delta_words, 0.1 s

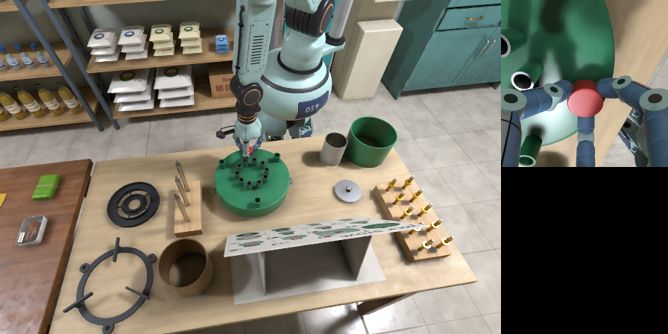R -17 688 596, 0 100 0, 11 0 99, 27, tips 0 -21 146, 20 10 146, -18 12 146. Base. Camera 766, -1 80 61, 100 1 0

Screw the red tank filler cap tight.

R up 3 cw 1 close 6t500500500i499500500m501500500 B500500500
